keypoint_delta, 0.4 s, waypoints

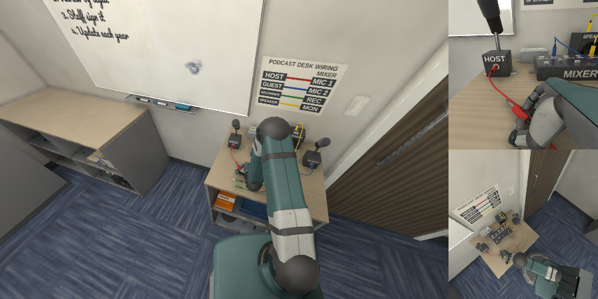R 93 790 554, -53 73 42, 60 -3 80, 10, tips 18 30 107, 18 66 108, 6 43 74. Base. Camera 790, 0 74 68, 100 0 0

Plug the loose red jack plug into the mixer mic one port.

R500501500502499502496500495t500501500i500499499m500500499 B500500500
